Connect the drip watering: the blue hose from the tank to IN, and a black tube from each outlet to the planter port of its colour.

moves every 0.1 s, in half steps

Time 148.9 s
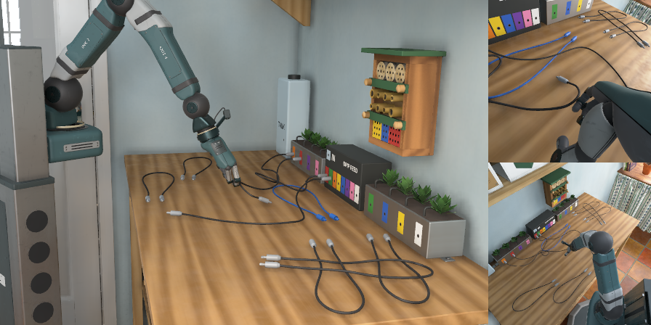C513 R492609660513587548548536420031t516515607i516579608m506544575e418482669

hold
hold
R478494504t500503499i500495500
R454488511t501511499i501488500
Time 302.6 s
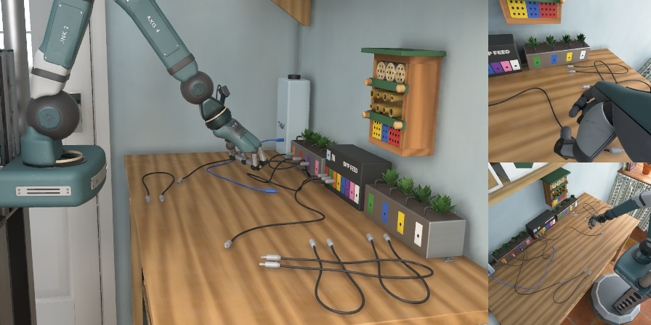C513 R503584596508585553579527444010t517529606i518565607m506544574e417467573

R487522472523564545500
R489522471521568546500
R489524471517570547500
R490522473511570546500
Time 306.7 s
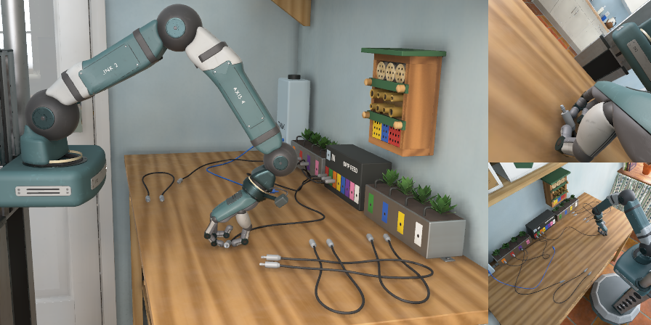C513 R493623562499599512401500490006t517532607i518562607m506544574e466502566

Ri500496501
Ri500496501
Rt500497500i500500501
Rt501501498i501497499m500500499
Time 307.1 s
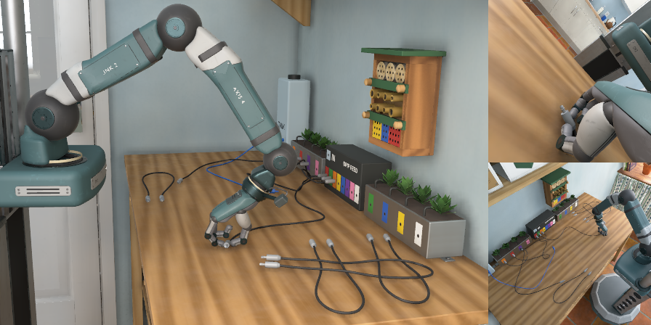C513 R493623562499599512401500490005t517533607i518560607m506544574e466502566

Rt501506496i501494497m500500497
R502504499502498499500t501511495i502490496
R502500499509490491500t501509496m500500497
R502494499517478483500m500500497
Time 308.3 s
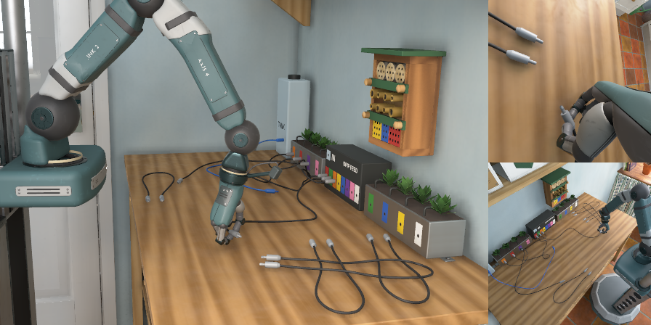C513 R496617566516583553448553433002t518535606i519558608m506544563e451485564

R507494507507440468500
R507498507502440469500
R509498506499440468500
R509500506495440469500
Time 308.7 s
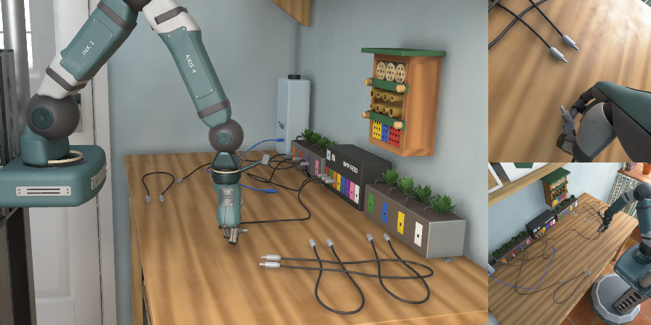C513 R497616567510580559493560420002t518534606i519558607m506545563e446481564

R509502506493440470500t500505498i500495498
R507506507489440471500
R509508509486440471500t501506497i501494497
R509510509482440471500t501505498i501495498
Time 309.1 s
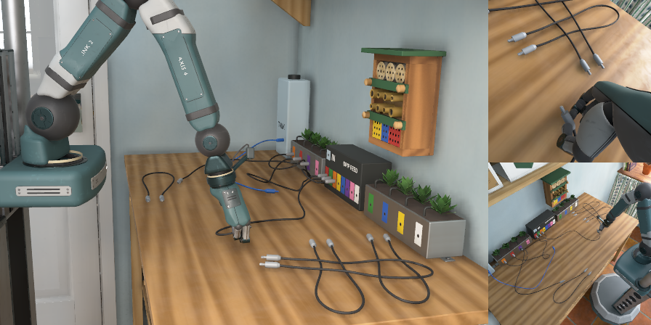C513 R499617569502584555540550423002t518534606i518558607m506545563e445480565

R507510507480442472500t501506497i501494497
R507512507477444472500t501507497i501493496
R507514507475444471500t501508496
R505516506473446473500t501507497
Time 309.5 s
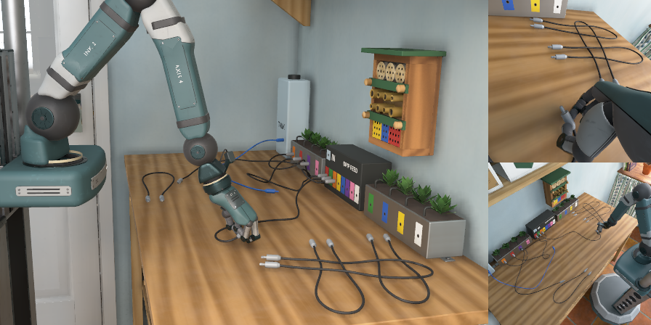C513 R501620569500592540577526441002t518535606i518558607m506545563e448482565

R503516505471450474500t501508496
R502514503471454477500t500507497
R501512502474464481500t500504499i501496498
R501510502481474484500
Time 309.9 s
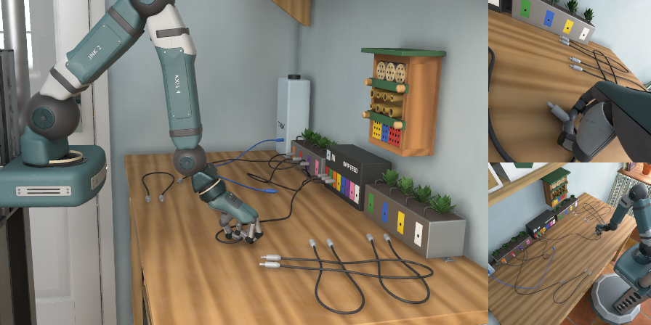C513 R501623569504597523592505462000t518537605i519555606m506545562e452485566

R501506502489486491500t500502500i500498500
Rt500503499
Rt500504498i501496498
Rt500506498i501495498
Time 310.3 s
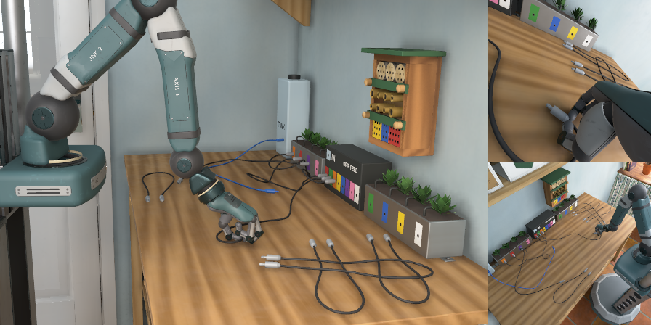C513 R501624569507598519595499468000t519538605i519555606m506545562e453486566

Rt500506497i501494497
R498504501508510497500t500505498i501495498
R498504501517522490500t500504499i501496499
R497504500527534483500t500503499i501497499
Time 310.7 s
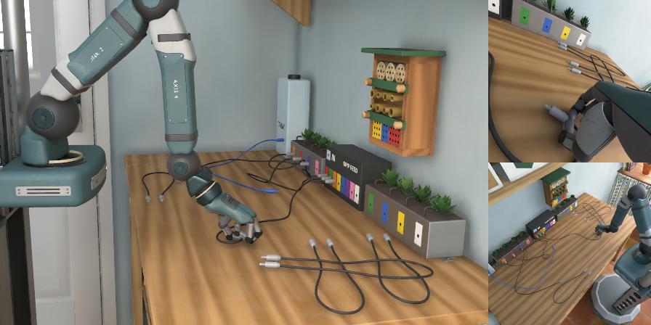C513 R501623569514596525591498459000t519539605i520554606m506545562e454487566

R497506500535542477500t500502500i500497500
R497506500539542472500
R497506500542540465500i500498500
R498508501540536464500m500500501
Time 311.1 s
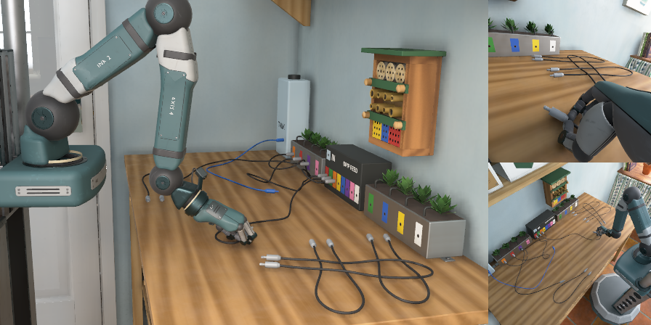C513 R502623570543580542575494434000t519539605i519554607m506545562e461495564

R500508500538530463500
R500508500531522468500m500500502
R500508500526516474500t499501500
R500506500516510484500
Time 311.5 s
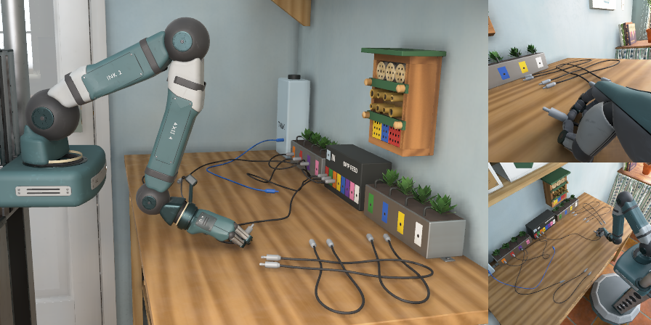C513 R503622570563560549564494423000t519539605i519555607m506545564e470508563

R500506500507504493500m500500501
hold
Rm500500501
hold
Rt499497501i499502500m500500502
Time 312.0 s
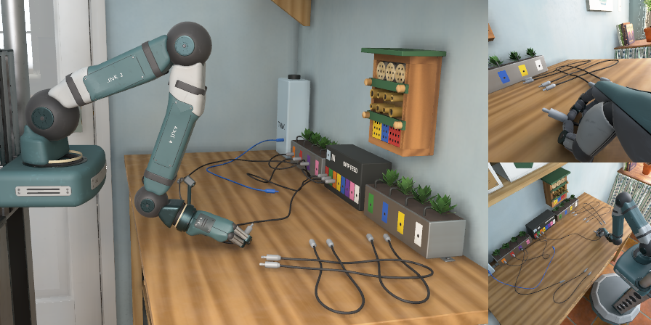C513 R503622570565559549564494423000t518539605i519555608m506544565e471510563

Rt498488503i498513501m500501504
Rt497479502i497521500m500499505
Rt497479502i498521499m500499509
Rt497481500i499513499m500499508
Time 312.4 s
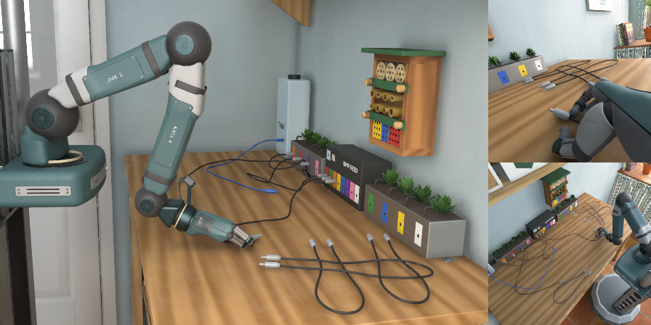C513 R502622570565559549563494423014t519527607i517570608m506544568e471510563

Rt494485500m500501508
R503508500t494488499
Rt494492498m500501506
R513498501t494494497m500502506
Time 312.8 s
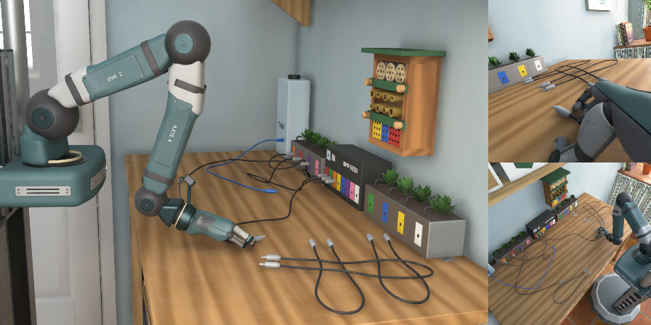C513 R502622570565559549563494423033t518513608i516578607m506543573e471510563

R526484501t494496497
R526466501t495498497
R510450500t501502498m500500499
R493454500t503504499m500499497
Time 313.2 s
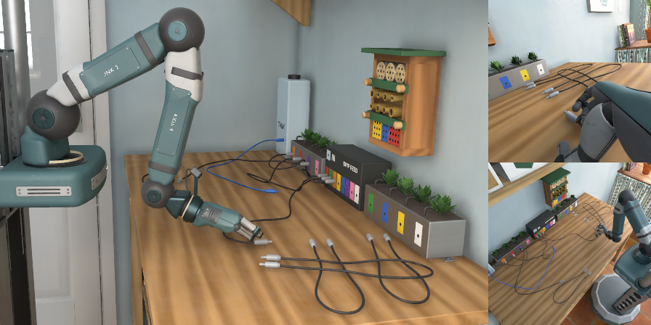C513 R506615570565559549563495423035t512512608i516578607m506545578e466502564

R490474500t504504499m500499496
hold
hold
hold
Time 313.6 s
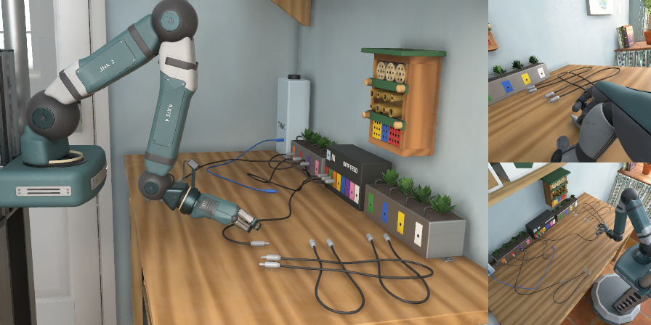C513 R505612570565558549563495423031t516516607i516578607m506544574e464498564

hold
hold
hold
hold
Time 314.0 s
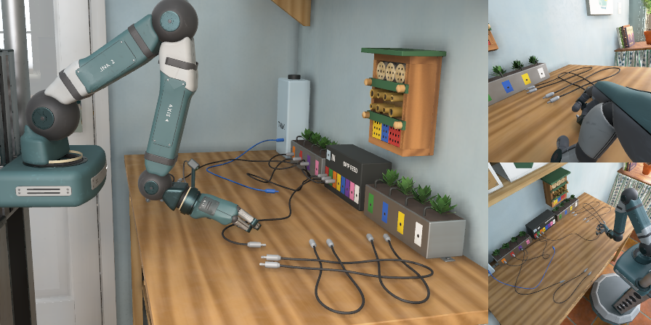C513 R505612570565558549563495423030t516516607i516578607m506544574e464498564

hold
hold
hold
hold
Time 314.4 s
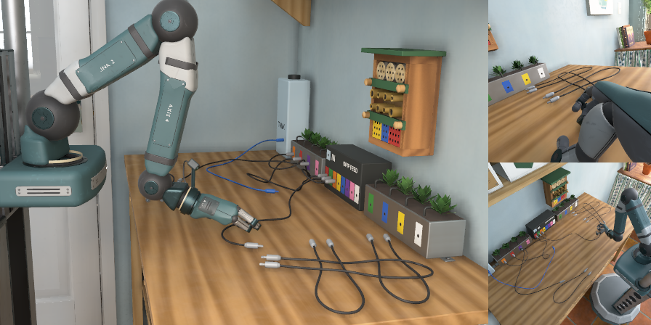C513 R505612570565558549563495423030t516516607i516578607m506544574e464498564

hold
hold
hold
hold
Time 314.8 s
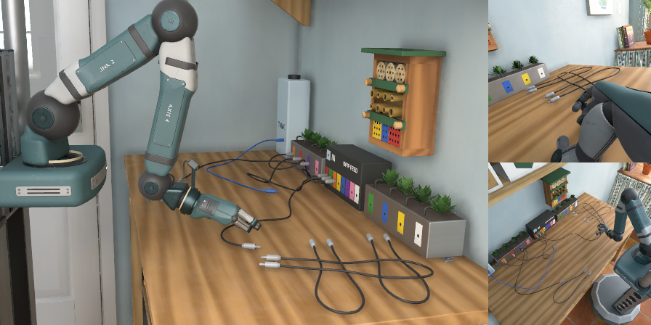C513 R505612570565558549563495423030t516516607i516578607m506544574e464498564

hold
hold
hold
hold
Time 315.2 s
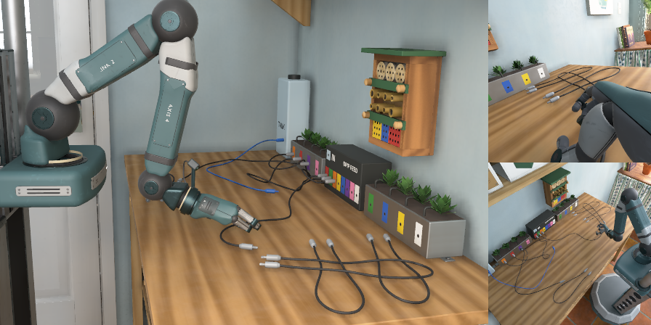C513 R505612570565558549563495423030t516516607i516578607m506544574e464498564

hold
hold
hold
hold
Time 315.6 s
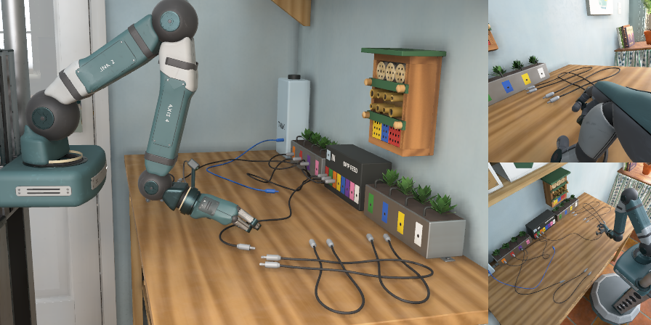C513 R505612570565558549563495423030t516516607i516578607m506544574e464498564

hold
hold
hold
hold
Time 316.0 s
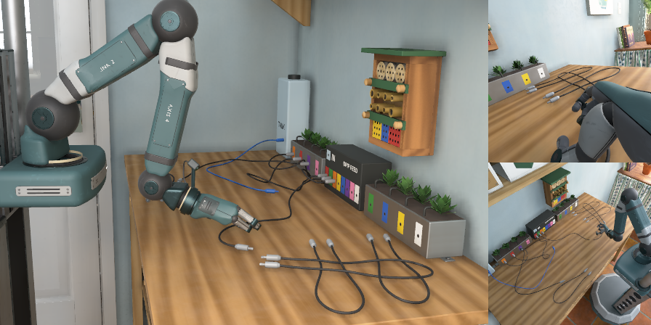C513 R505612570565558549563495423030t516516607i516578607m506544574e464498564

hold
hold
hold
hold
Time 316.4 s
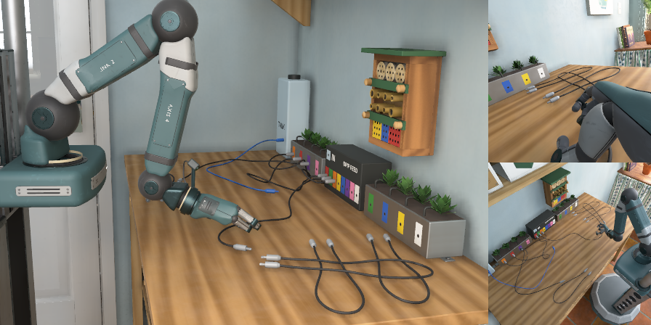C513 R505612570565558549563495423030t516516607i516578607m506544574e464498564

hold
hold
hold
hold
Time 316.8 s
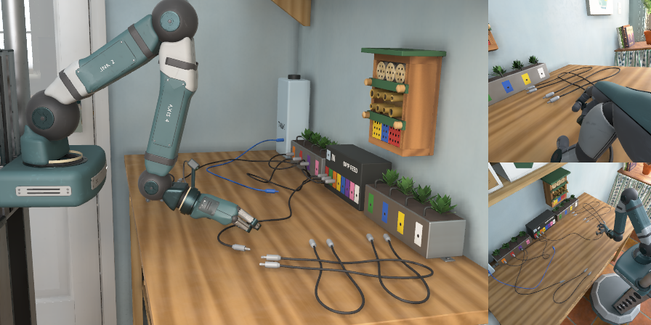C513 R505612570565558549563495423030t516516607i516578607m506544574e464498564

hold
hold
hold
hold
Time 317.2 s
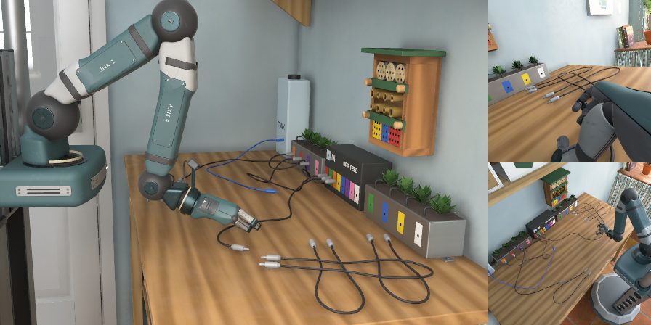C513 R505612570565558549563495423030t516516607i516578607m506544574e464498564

hold
hold
hold
hold
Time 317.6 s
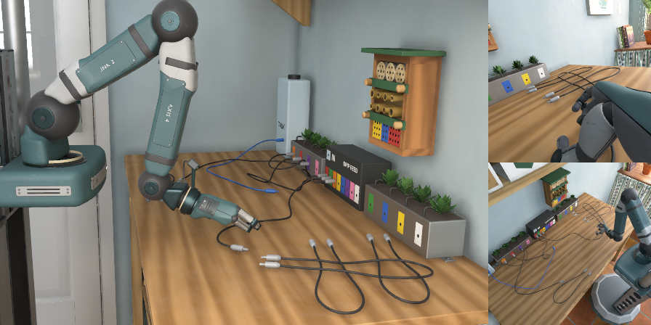C513 R505612570565558549563495423030t516516607i516578607m506544574e464498564

hold
hold
hold
hold
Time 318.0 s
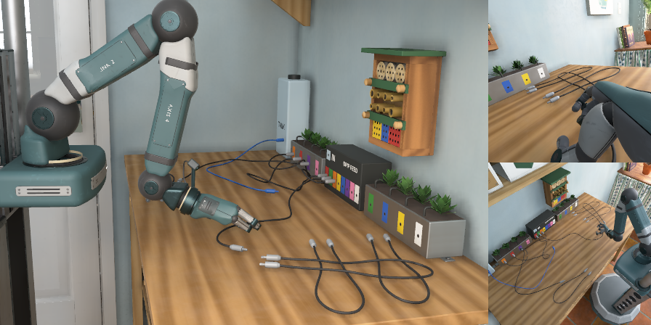C513 R505612570565558549563495423030t516516607i516578607m506544574e464498564

hold
hold
hold
hold
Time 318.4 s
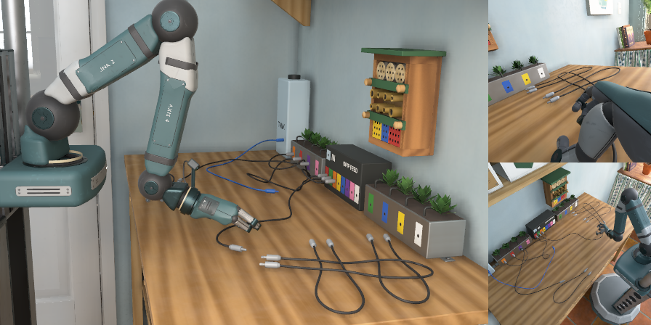C513 R505612570565558549563495423030t516516607i516578607m506544574e464498564

R517492500503502505500t501503499i500495500
R532486497507502510500t501507500i500496500
R531480495511506519500t500503500m500500498
R517476493517510527500t500503500i500496500m499500500
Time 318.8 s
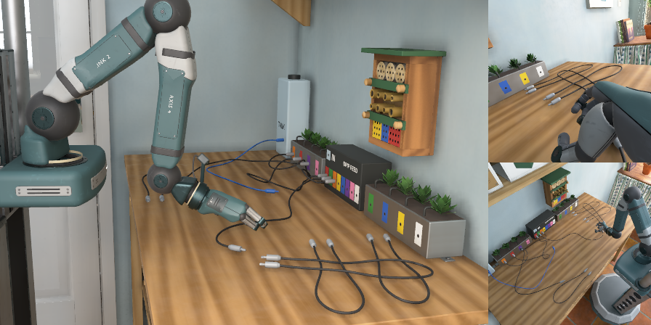C513 R510610570562560550562503421024t516520607i516575607m506544574e458492564

R501476492521514532500t501502500i501495500m500500501
R489482491521516536500m500500501
R481488491522518541500t501502500i501495500
R480490492522520541500t500502500
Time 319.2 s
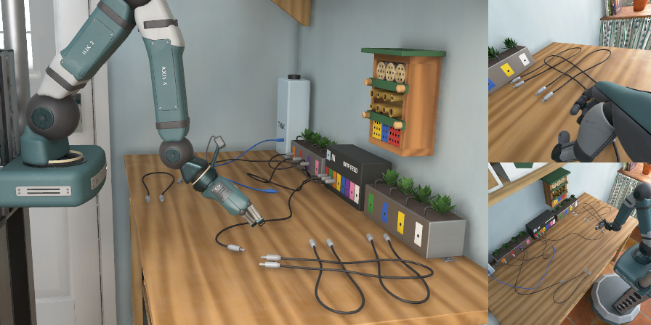C513 R508606568552566554548530418019t517522607i517570607m506544574e444480565

R478494494520522542500t500503500
R480496492519524543500t500503500
R483498493518526546500t500500499i500498500
R487498492517526544500t500501499i500497499m500500497
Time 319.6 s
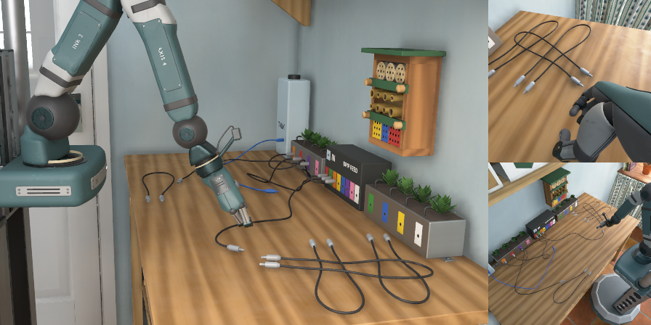C513 R503606567540572556521553418015t517525607i518567607m506544574e436474565

R490500493514528547500i500499500m500500499
R493500493512528548500t500503499i500498499m500500498
R495502494511530549500t500501501i499502501m500500502
R497502492509530550500
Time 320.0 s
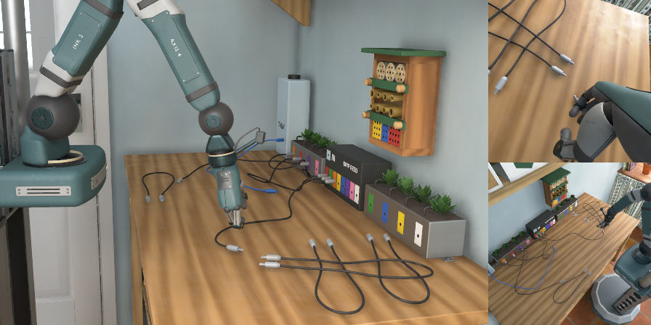C513 R501605566529577557490561422013t517527606i518565607m506544572e438475565

R497502492506530550500
R495504494503530549500i500501500
R495506494501528546500
R498506494498526546500
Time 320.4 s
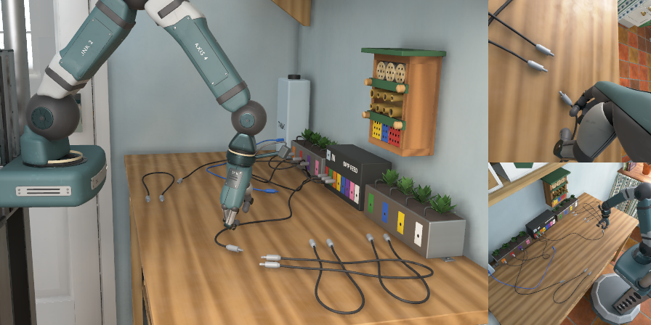C513 R500606564511583555449552432014t517527607i517567608m506544574e447481564

R498506494497526544500
R497506492494524543500
R496508491493522542500
R495512489492522540500
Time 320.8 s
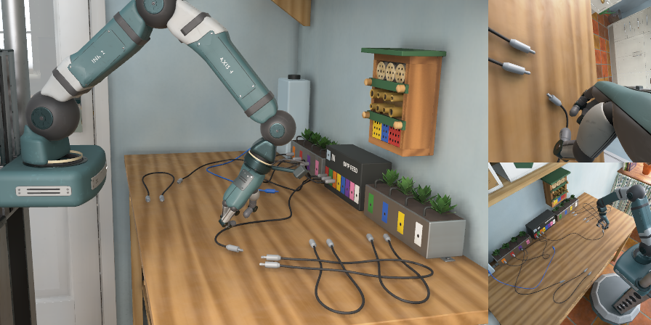C513 R499607563496586552426533441014t517527607i517567608m506544574e458491562

R495518486492520537500
R493524483493518535500
R493528480494516529500
R494528482494514522500
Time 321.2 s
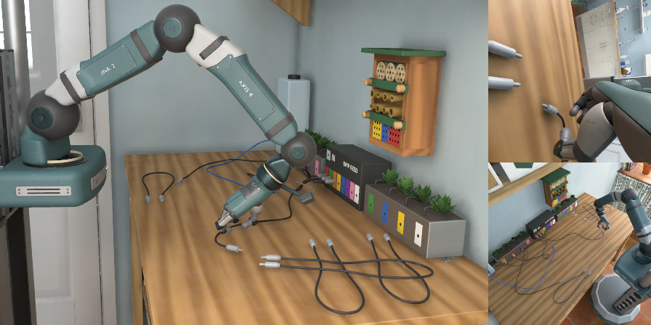C513 R497612559480585548412506452014t517527607i517567608m506544574e467503560

R496516491497508512500
R498506497
hold
hold
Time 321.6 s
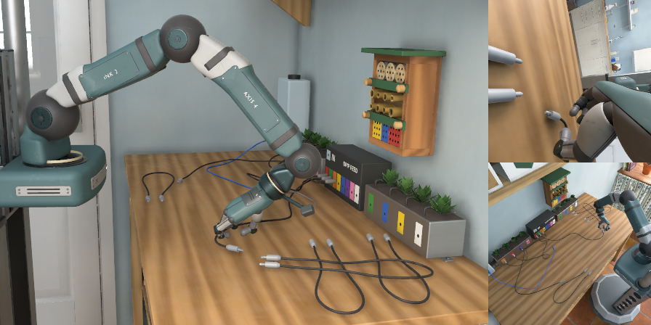C513 R496615558477585548410500456014t517527607i517567608m506544574e469507558

R498516494500502500500t500501500i500499500
R497532490498504501500
R497538490
R499532496
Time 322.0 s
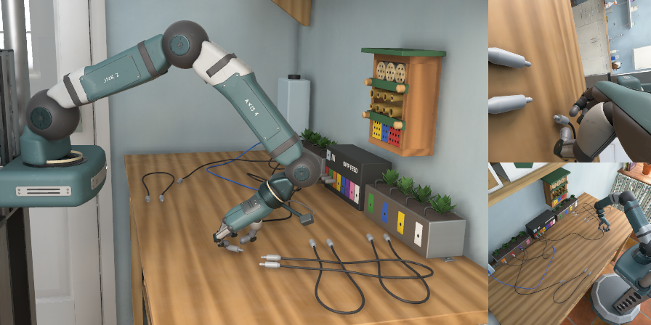C513 R496620556477585548410500457013t517527607i517567608m506544574e470510557

R500520500
R500508500499500498500
hold
Rt501499500
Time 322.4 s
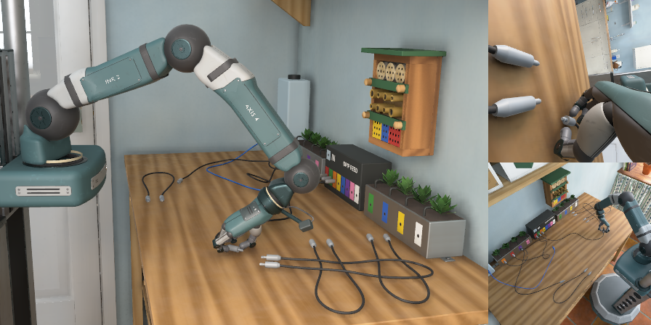C513 R496622556478585547409500458012t517528607i517567607m506544574e471512557

Rt501501500i500498500
Rt501504500i501495500
hold
Rt500504500i500495500
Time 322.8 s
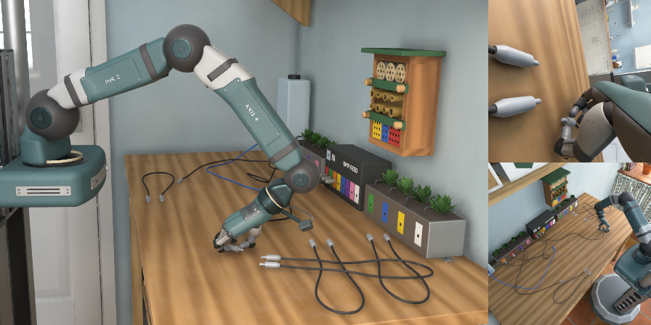C513 R496622556478585547409500458009t517530606i518564607m506544574e471512557

Ri500496500
Rt500502500i500496501
Rt500497500i500500501
Rt501501498i501497498m500500499
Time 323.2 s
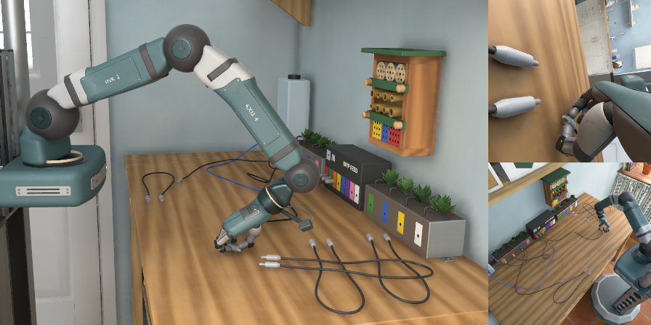C513 R496622556478585547409500458005t517532606i518561608m506544574e471512557

Rt501507496i501492496m500500497
Rt501511495i502489495
Rt501507498i501493498m500500497
R500496500505494494500t500503500i500496499m500500497
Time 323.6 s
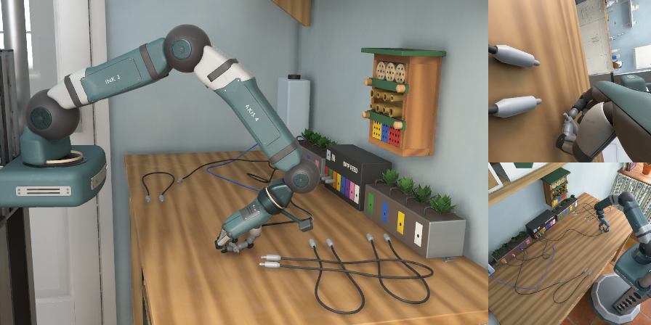C513 R496622556478585547409500458002t518534605i519558606m506544571e471512557

R500492500512486482500t500502500i500497499m500500497
R500486500519478472500m500500497
R499482498522470465500t500504499i501495498m500500497
R502480499522464459500m500500497
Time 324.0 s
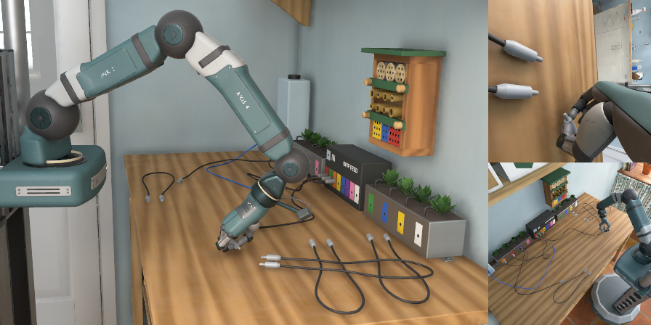C513 R496620556485582555418521446002t518534606i518558607m506544568e466503556

R502480499520460456500m500500497
R503484500517458456500i501495497m500500497
R503486500513456456500t500505498i501494497
R503490500510454459500t500506498i501493497m500501498
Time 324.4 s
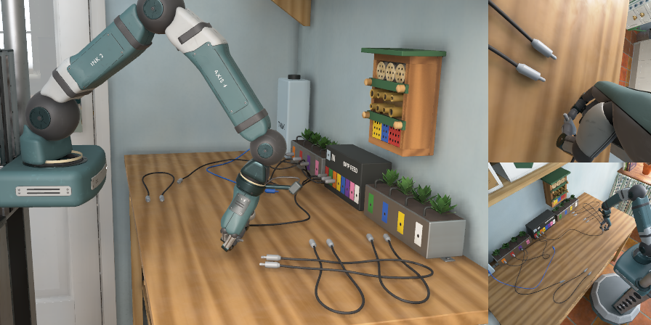C513 R497617556492578562445548432002t518534606i518558607m506544564e457491557

R503492500508452460500t500507497i501492496
R504496499504452460500t501508496i502491495
R504498499499452461500t500509495
R504500499496450461500t500510495i502490494
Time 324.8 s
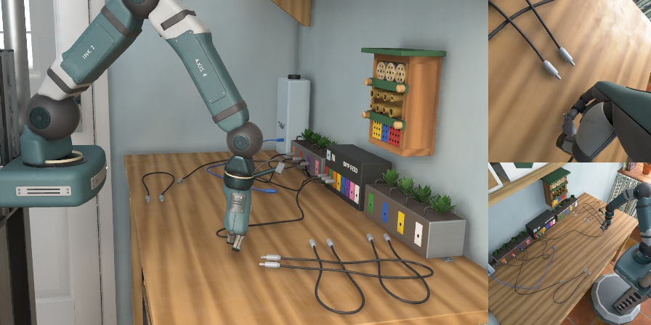C513 R498615556493578562492561422002t518534606i519557608m506545563e450484558

R503502500492448461500
R503506500489450464500t501511495i502489494
R504508499486450463500
R504510499483450466500
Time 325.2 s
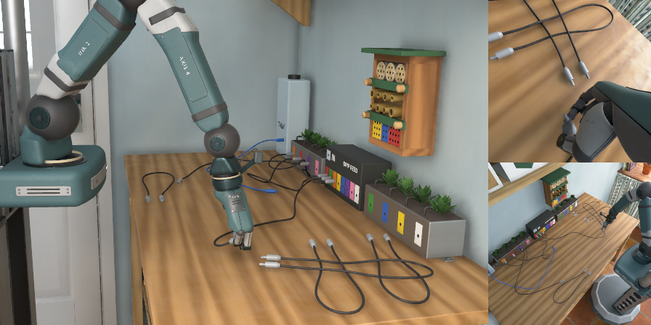C513 R499617556493584553537552423002t518535606i519558608m506545563e446481558

R506512501478450466500
R506514501476452466500
R503516500474454467500
R501516502473456470500
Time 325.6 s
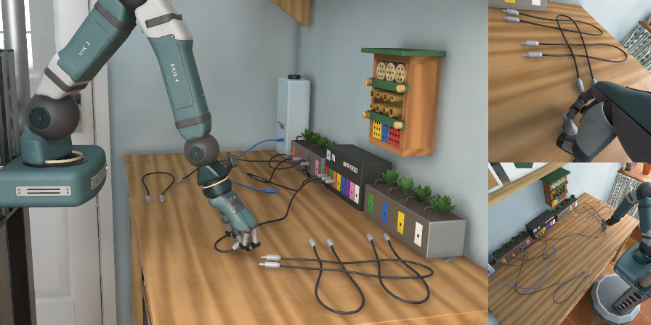C513 R500620555499593537572526436001t519535606i520557608m506545563e447482558

R501518502472460471500
R501516502475468476500
R502514503480476482500
R502508503487486489500
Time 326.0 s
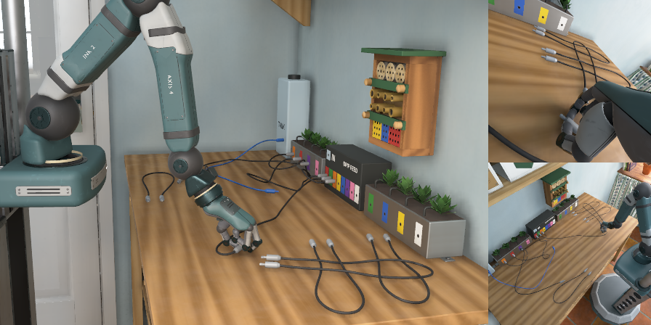C513 R500622554507597521587504451000t519535606i520557608m506545563e451485558

hold
R501504502
hold
hold
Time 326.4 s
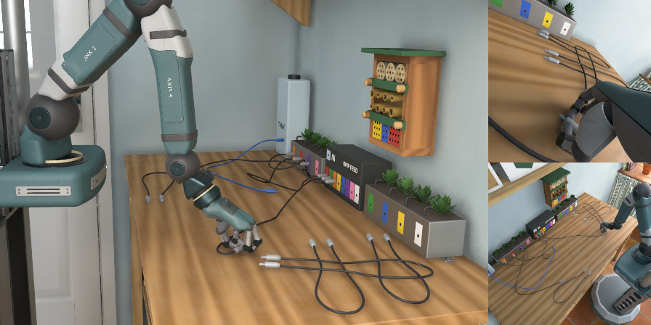C513 R500623554509598518589499455000t519535606i520557608m506545563e451486558

R501504502506508495500t499507497i501492495
R500504503515520490500t498506498i500493496
R500504503524530483500t498505499i500494497
R500504503531538475500t498504499i500495497
